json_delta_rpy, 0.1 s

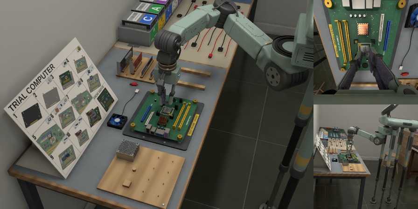R 615 115 75, 0 1 -100, 100 -1 0, 18. Base. Camera 302 1089 936, 26 -71 -65, -94 -33 -1

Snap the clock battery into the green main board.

{"arm": {"position": {"x": -1.0, "y": -18.1, "z": -4.7}, "grip": 0.12}}
